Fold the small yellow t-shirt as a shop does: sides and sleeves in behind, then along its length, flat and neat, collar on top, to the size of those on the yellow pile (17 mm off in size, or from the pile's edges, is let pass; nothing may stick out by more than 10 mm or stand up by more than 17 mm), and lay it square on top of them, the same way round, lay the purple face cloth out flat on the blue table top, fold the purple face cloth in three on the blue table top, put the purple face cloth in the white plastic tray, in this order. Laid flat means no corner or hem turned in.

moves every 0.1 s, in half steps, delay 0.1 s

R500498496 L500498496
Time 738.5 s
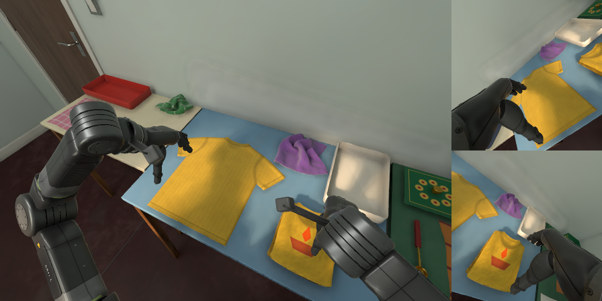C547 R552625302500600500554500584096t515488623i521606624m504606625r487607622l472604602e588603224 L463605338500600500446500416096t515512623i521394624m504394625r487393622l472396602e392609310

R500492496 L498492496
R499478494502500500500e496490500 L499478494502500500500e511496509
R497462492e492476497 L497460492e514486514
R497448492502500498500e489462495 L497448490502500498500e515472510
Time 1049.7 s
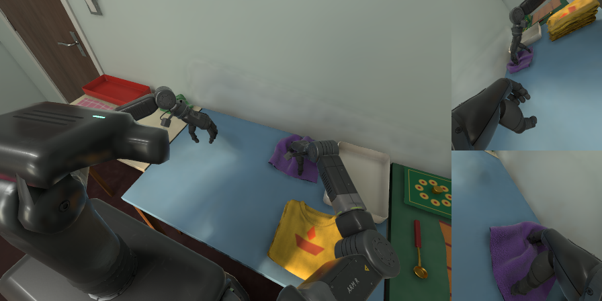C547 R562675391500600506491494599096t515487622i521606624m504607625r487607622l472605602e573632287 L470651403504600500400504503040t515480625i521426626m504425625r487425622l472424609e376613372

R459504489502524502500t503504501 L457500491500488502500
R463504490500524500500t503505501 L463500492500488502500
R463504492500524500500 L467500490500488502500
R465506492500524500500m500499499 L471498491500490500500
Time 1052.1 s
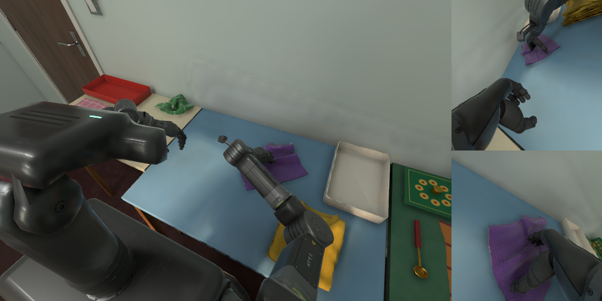C547 R522675387505600504578494562096t516491623i521606624m503606625r487607622l472605602e546644306 L443652395501600500405501469040t515480625i521426626m504425625r487425622l472424609e350606354

R464504494500524498500m501500500 L489498493500496502500
R464504494502524500500 L491496493500494502500
R464506494502524500500 L491498493500494500500
R466504496500524498500 L491498491500494500500
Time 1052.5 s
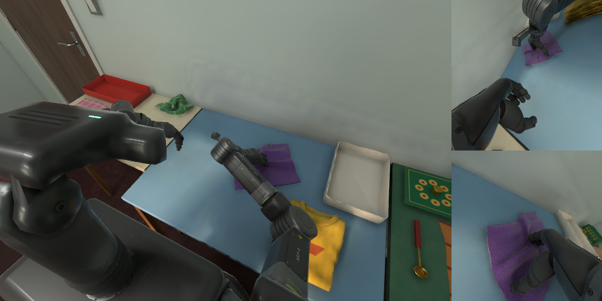C547 R516675386505600503587494548096t516491623i521606624m504607625r487607622l472605602e538645310 L440651394501600500406501466040t515480625i521426626m504425625r487425622l472424609e348606352

R464504496500524498500t502500500e459490525 L491498491500494500500
R464504496500524498500e465480528 L491498493500494502500
R468504496500524498500e469478527 L493498493
R478504495500516498500t501501500e476486517 L496498496500498500500
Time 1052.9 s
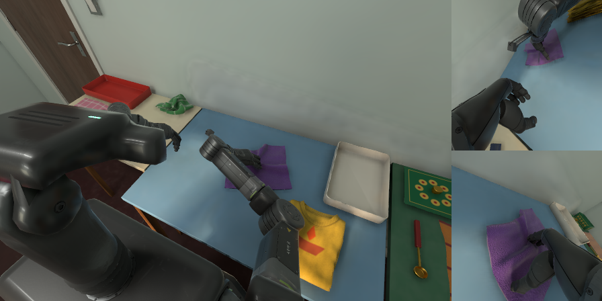C547 R509675385505600502594494534096t516492623i521606624m504607625r487607622l472605602e531641315 L438652392500600500407500462040t515480625i521426626m504425625r487425622l472424609e346605350

L498498496500498500500
Rt501500500
hold
L502498498
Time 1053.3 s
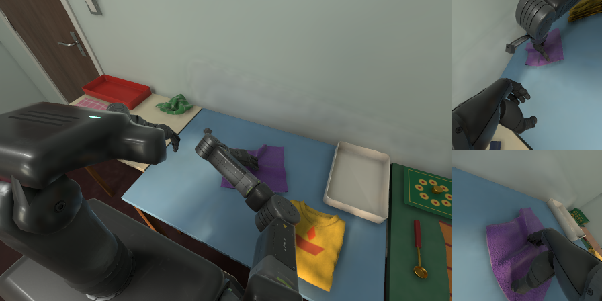C547 R508675385506600502595494531096t516492623i521606624m504607625r487607622l472605602e530641315 L438652392500600500408500462040t515480625i521426626m504425625r487425622l472424609e346605350

hold
hold
L504498498
hold
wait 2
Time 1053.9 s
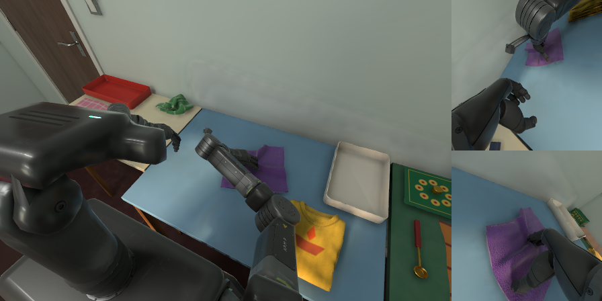C547 R508675385506600502595494531096t516492623i521606624m504606626r487607622l472605602e530641315 L438652392500600500408500462040t515480625i521426626m504425625r487425622l472424609e346605350

hold
hold
hold
hold
hold
hold
hold
hold
hold
hold
hold
hold
hold
hold
hold
hold
hold
hold
hold
hold
hold
Rt500499500
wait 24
Rt501500500
hold
hold
hold
hold
hold
hold
hold
hold
hold
hold
hold
hold
hold
hold
hold
Rm500499501
hold
hold
hold
Rm499499500
hold
hold
hold
Rm500499499
hold
Rm501500499
Rm501501500
hold
hold
hold
hold
hold
hold
hold
hold
hold
hold
hold
hold
hold
hold
hold
hold
hold
hold
hold
R500462498500494498500t499512503i500496501m500495500r500496500l500497502e530442522 L509494493t500501500i500499500m500499500r500499500l500498500
R500422498498488500500t499516502i500491501m500490500r500491500l501493504e551396532 L518492488
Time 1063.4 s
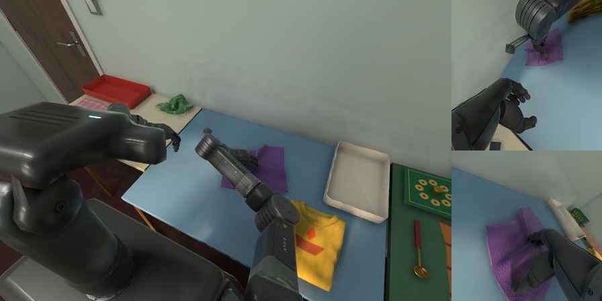C547 R507674385505600502595494532096t516495623i521605624m504605625r487605622l472604602e532638316 L439652392500600500408500462040t515481625i521426626m504425625r487425622l472423609e346605350

R506408499500482500500t499515501i500487501m500487500r500488500l501491505e555392527 L526492485i500499500
R507432493498476502500i500488500m500487500r500489500l501491504e545424509 L528496483500498500500
R513450489498470502500t500507500i500488500m500487501r500488500l500490504e551442496 L530498481500496500500
R522458486498466502500t500507500i500488500m500488500r500488500l500492502e558448485 L532496482502496500500
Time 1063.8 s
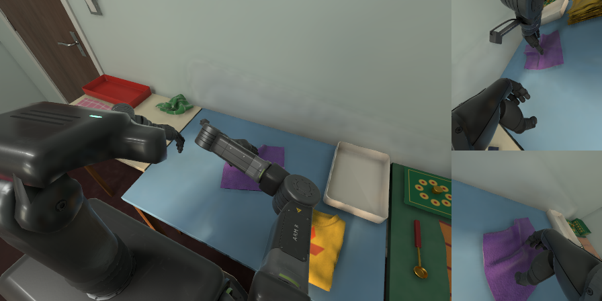C547 R508659385505600502588495547064t515510625i521589625m504589625r487591622l473593608e543620319 L444651389500600500408500460041t515481625i521425626m504424626r487424622l472422609e349606353

R530468481498466502500t500507500i500488500m500488500r500488500l500489501e565452475 L535498480502496500500
R537472478498466504500t500498500i500499500m500499500r500493500l500492500e570452468 L537498480500496500500
R543476475498466504500t501508499i500495500m500497500r500493500l500492500e571464460 L539498478500494500500e525504523
R545478473498464504500t500501500i500496500m500496500r500497500l500498500e568478454 L541498479500494500500e527502525
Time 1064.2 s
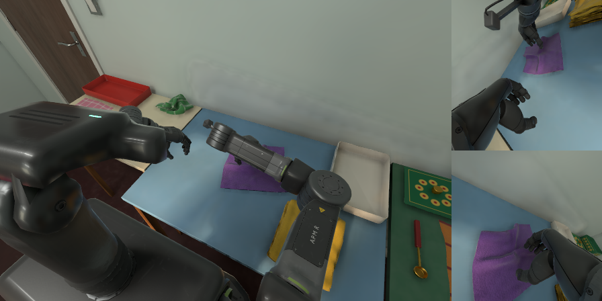C547 R515654381503600501575497566051t515515625i521581626m504581625r488579622l473581609e557611313 L451651386500600500409500458041t515481625i521425626m504424626r487424622l472422609e353608358

R546480471498464504500t500503500r500497500l500497500e565488447 L543496477500494500500
R546482471498466502500t500503500m500499500e561490445 L543498477500496500500
R548482471500466502500t501513498i500494499m500498499 L545498475500494500500
R548482469500466502500t499500500i500499500m500499500e556504436 L547500473500492500500
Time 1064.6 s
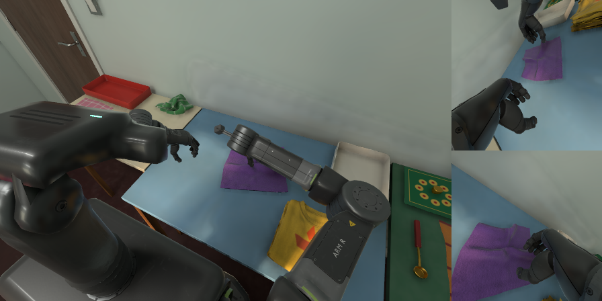C547 R524651376501600501556499583038t516522624i521574625m504576625r488576622l472578609e569609302 L460651382500600500411500454041t515481625i521425626m504424626r487424622l472422609e360609363

R552482468500466500500t499496500i500501500 L552500472500492500500
R557484464500466500500 L556502470500492500500
R561486463500466500500t500497500 L558502471502492500500
R563488459500466500500 L560502469502492500500
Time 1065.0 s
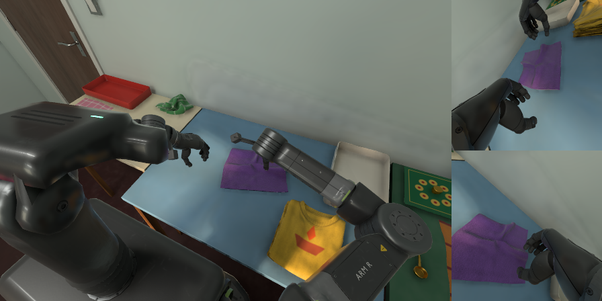C547 R535648369501600501535499594042t515519624i521575625m504575625r488576622l472578609e580609287 L471652376500600500414500449041t515481625i521425626m504424626r487424622l472422609e371612370

R565488457500466500500 L560502469500492500500
R565490457500466502500 L560504469500492500500
R546492471500478502500 L541502477
R520496486500490500500 L518500488
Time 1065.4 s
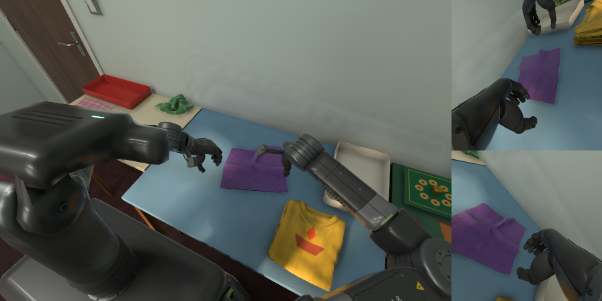C547 R548646362500600501514499599042t515518624i521575625m504575625r488576622l472578609e587609271 L482652371500600500417500445041t515481625i521425626m504424626r487424622l472422609e385615375

R500498498
hold
L498498500
L500498498
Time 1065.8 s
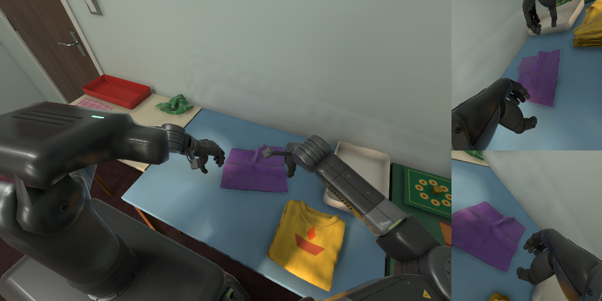C547 R548646362501600501513499599042t515518624i521575625m504575625r488576622l472578609e587609271 L482653371500600500417500445041t515481625i521425626m504424626r487424622l472422609e385615375

hold
R500498496
hold
hold
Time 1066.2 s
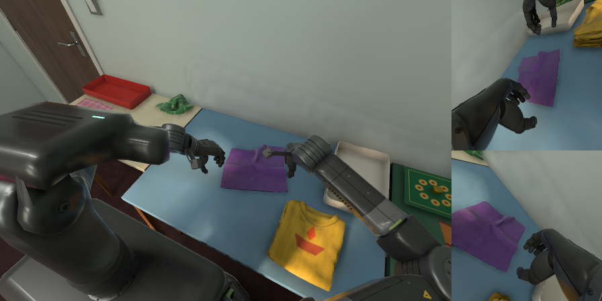C547 R548646361501600501513499599042t515518624i521575625m504575625r488576622l472578609e587609271 L482653371500600500417500445041t515481625i521425626m504424626r487424622l472422609e385616375

hold
R498516504500502500500t500499500i500501500m500501500r500501500l500501500 L510512499500486500500t500501500i500499500m500499500r500499500
R497534508500504500500 L520524500500474498500
R497548510500506500500e495518509 L528534501500468498500i500499500
R497544510502506500500e495516507 L528532503502468498500t500501500
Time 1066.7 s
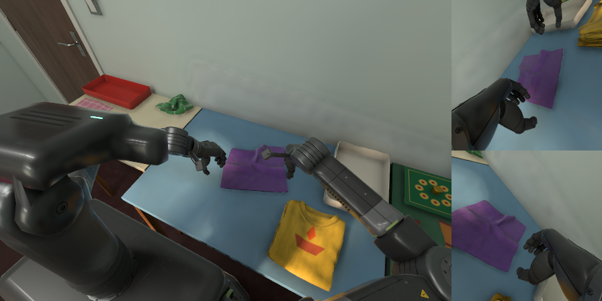C547 R548651363501600500515499599043t515518624i521576625m504576625r487577622l472579609e586611272 L485656371500600500423500436043t515482625i521424626m504424626r487424622l472422609e391619376

R495544509502506500500e495518507 L526532501502468500500
R495544507502506500500 L524530501502468500500
R495544509502506500500 L526530503502468500500e554522500
R495544509502506500500 L526532501502468498500e553522498
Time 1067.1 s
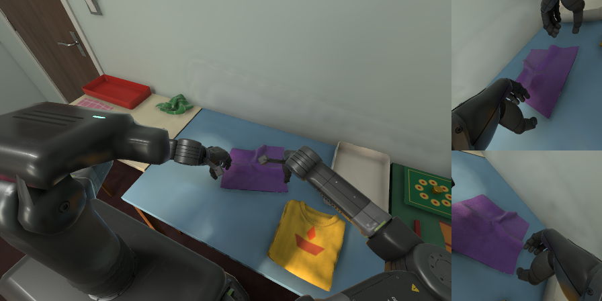C547 R547660365500600501519499598044t515518624i521576625m504576625r487577622l472579609e585615273 L490663372500600501440501420044t515482625i521424626m504424626r487423622l472422609e401624376

R497544510500506500500 L526532501502470498500
R497540508 L524530501502472498500
R497526506 L516518502500480498500
R496508502502502500500 L504506498500492500500
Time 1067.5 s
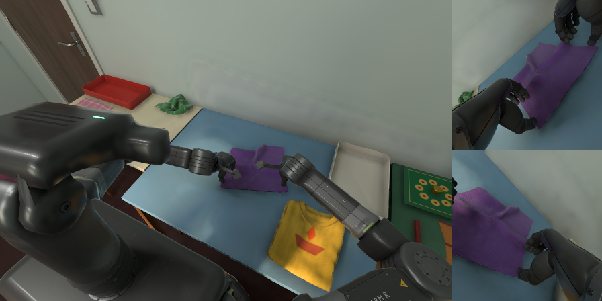C547 R547669367500600501522499597044t515518624i521576625m504576625r487577622l472579609e584619275 L496669372501600502457502410044t515483625i521424626m504424626r487423622l472422609e410629375

R498498500 L498498500
hold
hold
hold
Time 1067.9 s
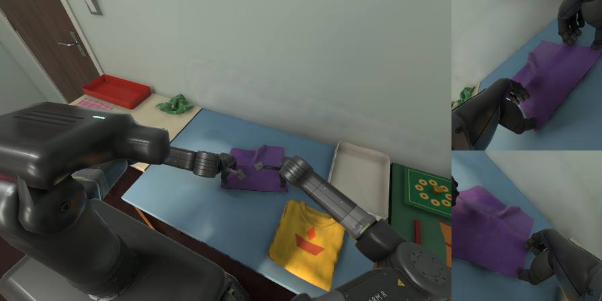C547 R547670367500600502523498597044t515518624i521576625m504576625r487577622l472579609e584620275 L496670373501600502459502409044t515483625i521424626m504424626r487423622l472422609e411629375

hold
L496498500
hold
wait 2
R496510500 L498510500
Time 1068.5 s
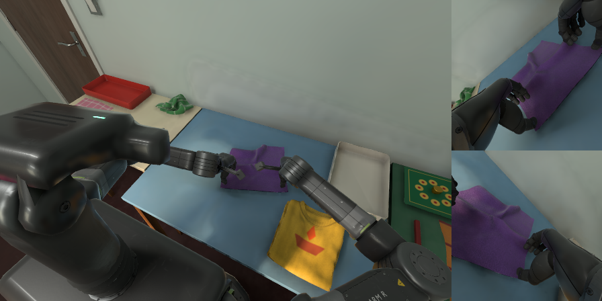C547 R547670367500600502523498597044t515518624i521576625m504576625r487577622l472579609e584620275 L496670373501600502459502409044t515483625i521424626m504424626r487423622l472422609e410629375

R496522500 L498522500
R494526499 L498526500
R496520502 L498520498
R496512500 L498512498
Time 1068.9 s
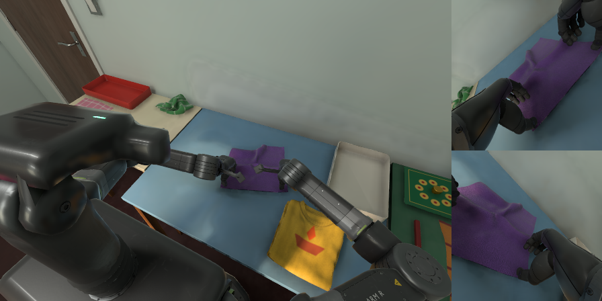C547 R546674367500600502523498597044t515518624i521576625m504576625r487577622l472579609e583622275 L496674373501600502459502409044t515483625i521424626m504424626r487423622l472422609e410631374

hold
L498500500
R500500500
R500500500
hold
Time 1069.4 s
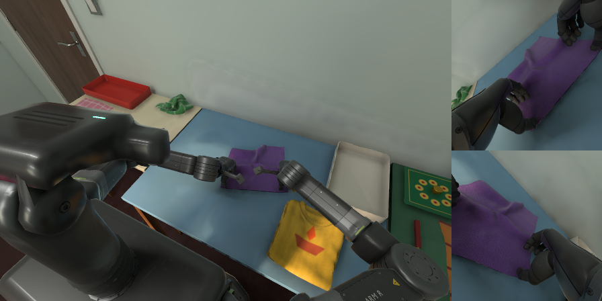C547 R546675367500600502523498597044t515518624i521576625m504576625r487577622l472579609e583622275 L496675373501600502459502409044t515483625i521424626m504424626r487423622l472422609e409632374

hold
L498500498
R498502498 L498502498
R498504498 L500506498
R498506498
Rt501499501 L498504500
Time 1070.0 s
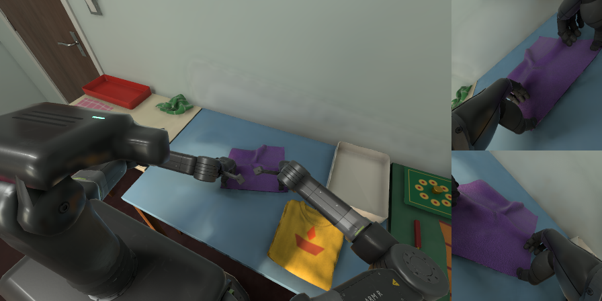C547 R546675367500600502523498597044t515518624i521576625m504576625r487577622l472579609e583623275 L496675373501600502459502409044t514483624i521424626m504424625r487423622l472422609e410632374

R498506500
hold
hold
Rt501503500i500497500m500498500r500497500l500497500 Lt500497500i500503500m500503500r500503500l501503500
Rt500506500i500495500m500495500r500495500l500494500 L498506500t500495500i500505500m500505500r500505500l501506500
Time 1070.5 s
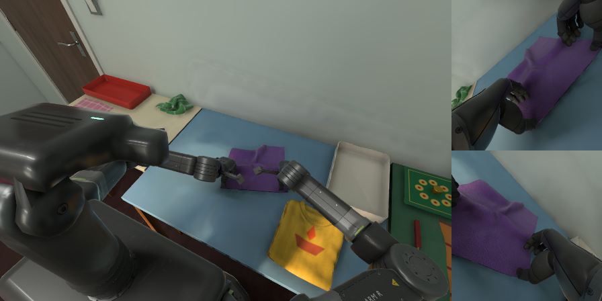C547 R546675368500600502523498597043t515518625i521576625m504576625r488576622l472578609e582623275 L496675373501600502459502409043t515483624i521424626m504424625r487424622l472422609e409632374

Rr500495500 Li500505500m500505500r500505500
Ri500495500m500495500r500495500l500495500 L498504498t501495500i500506500m500505500r500505500l500505500
R500506500t501506499i500495500m500495500r500495500l500495500 Lt501495500i500506500m500505500r500505500l500505500
Rt501506499i500495500m500495500r500494500l500495500 L498506500t501495500i500506500m500505500r500505500l500505500
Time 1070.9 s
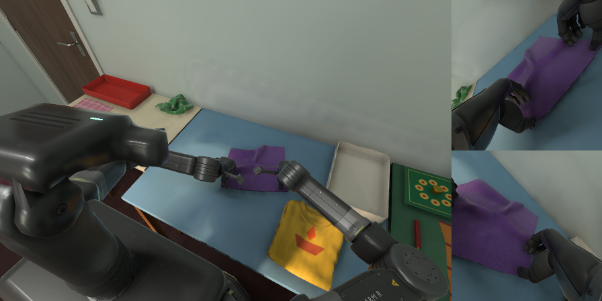C547 R546675367500600502523498597033t514521625i521569625m504569625r488569622l472571609e582623275 L496675373501600502459502409032t515479625i521431626m504431625r487431622l473430609e410632374

Rt501506500i500495500m500495500r500494500l500495500 Lt500495500i500506500m500505500r500505500l500505500
R500504498i500495500m500496500r500494500l500495500 Lt500495500i500506500m500505500r500505500l500505500
Rt500504500i500495500m500496500r500494500l500495500 L498504500t500494500i500506500m500505500r500505500l500505500
R500506498t500506500i500495500m500496500r500494500l500495500 Lt500494500i500507500m500505500r500505500l500505500
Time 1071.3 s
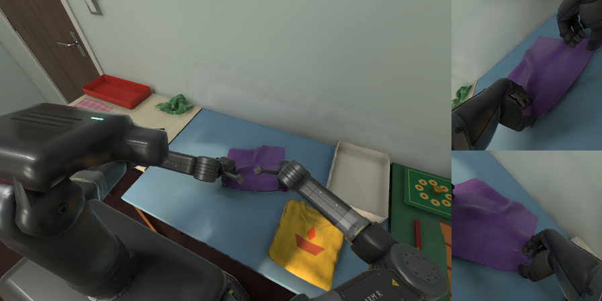C547 R546675367500600502523498597023t515526625i521564625m504564625r488562622l472564609e583623275 L496675373501600502459502409022t515474625i521438626m504437625r487437622l473436609e409632374

Rt500506500i500495500m500496500r500494500l500495500 L498506500t500494499i500507499m500505500r500505500l500505500
Rt500506500i500495500m500496500r500494500l500495500 Lt500494499i500507499m500505500r500505500l500505500
Rt500506500i500494500m500496501r500494500l501495500 Lt501494500i500507500m500505501r500505500l500505500
Rt500507500i500494500m500496501r500494500l501495500 Li500505500m500504500r500505500l500505500
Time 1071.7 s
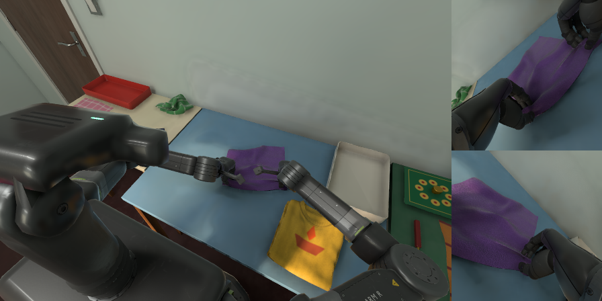C547 R546675367500600502523498597012t515531625i521558626m504559625r487554622l472558609e583623275 L496675373501600502459502409009t515468624i521445626m504444625r487443622l472442609e409632374

Rt500507500i500494500m500495500r500494500l500495500 Lt500496500i500507499m500505500r500505500l500505500
Rt500507499i500493499m500494499r500494499l500495500 Lt500494500i500507498m500505500r500506500l500505500
Rt500503499i500492498m500494499l500495500 Lt500493499m500505500r500506500l500505500
Ri500492498m500494500l500495500 Lt500497499i499503499m500506500r500505500l500504500
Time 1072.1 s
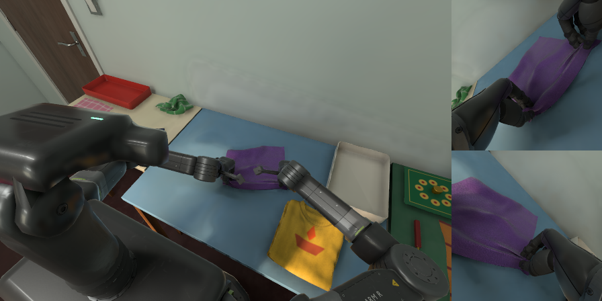C547 R546675368500600503523498597005t515534625i521554626m504554626r487547621l472552609e583623275 L496675373501600502459502409004t515467625i522449626m504448626r487450622l472449609e409632374

Ri500497499m500494500 L498506498t501492498i499505498m500502499
Rm500494499 Lt501483495i498510497m500503498
Rt501510497i499495498m500498498 Lt502475492i498513495m501505497
R498508496t502519494i499491497m500496497 Lt503474490i498515494m501506497
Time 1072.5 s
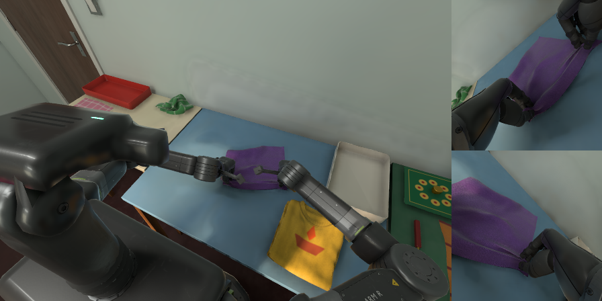C547 R546675368500600503523497597004t515531625i521550625m504551626r487547621l472549609e583623275 L496675373501600502459502409002t515466625i521449626m504449626r487453622l472451609e410632374

Rt503527491i499488495m500494496 Lt503474490
Rt503528490i499487495 Li500515494
R498506498
Rm501493497
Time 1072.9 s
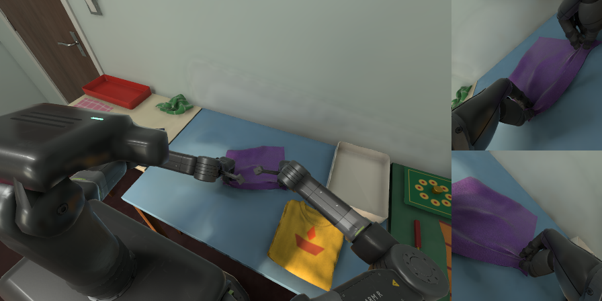C547 R546675368500600502523498597002t515534625i525550626m503552626r487547621l472549609e583623275 L496675373501600502459502409000t515465625i524451625m504449626r487453622l472451609e410632374

Lt502474490
Lm500506497
Rt502527490m501492496
hold
hold
hold
Lm501506497
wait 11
R498482502498498500500 L498480504
R498456504496498500500 L499454508498502502500
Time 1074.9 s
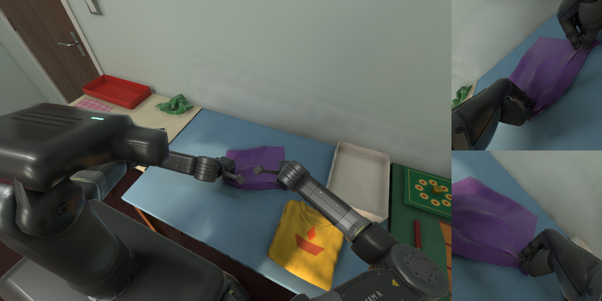C547 R546674368500600502523498597002t515534625i525549625m503552626r487547621l472549609e583622276 L496674373501600502459502409000t515465625i525452625m504450625r487453622l472451609e410631374

R499438508496498500500 L500436514498502502500
R497434510 L500436514496504502500
R499438512498500500500 L500438518498506502500
R498440516500502500500t502527490 L501440524500506500500e495462511
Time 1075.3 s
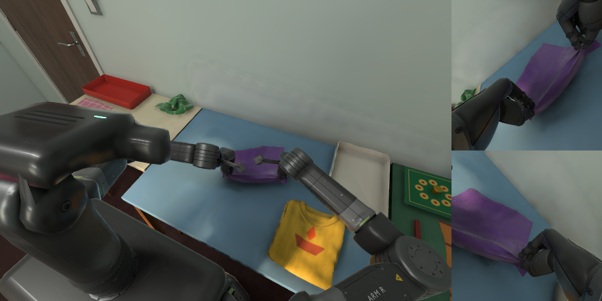C547 R546662370500600500522500598002t515534625i525549625m503552626r487547621l472549609e583617279 L496662376500600500456499410000t515465625i525452625m504450625r487453622l472451609e410626376

R500444520500504500500 L500442530500506500500
R499444522500506500500 L502444534500508500500
R499446524 L502448538500508500500
R501444526500504500500e491470529 L501446542500508498500
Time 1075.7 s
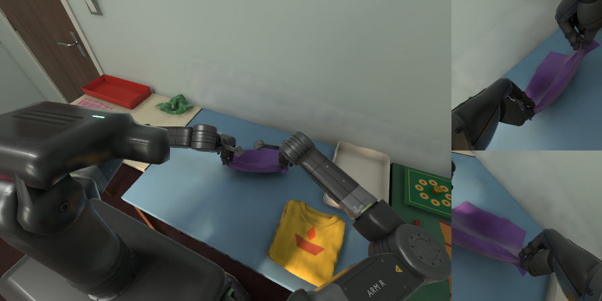C547 R546652374500600500525500597001t515534625i525549625m503552626r487547621l472549609e581612283 L497651383499600500452499412000t516465625i525452625m504450625r487453622l472451609e409619378

R499446528500504500500e491466529 L501446542500508498500
R499446526500504498500e489470529 L501446540500508500500
R499448526500504498500 L501448540500508500500
R499446524500506500500 L502448538502508500500
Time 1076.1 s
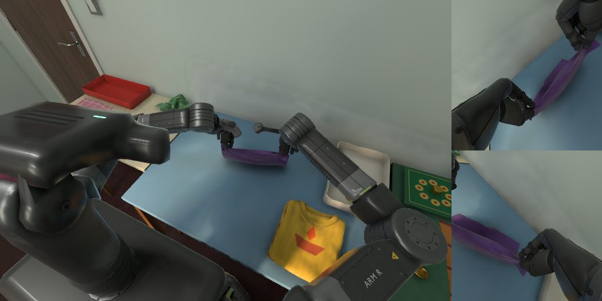C547 R546641380501600499528500596001t515534625i525549625m503552626r487547621l472549609e579606289 L497641392500600499447499415000t516465625i525452625m504450625r487453622l472451609e408613379

R499448524500506500500 L502448538502508500500
R499446524502506500500 L504446539500508500500
R499448522 L504448539500508500500
R499448522500504500500 L506448539500510498500
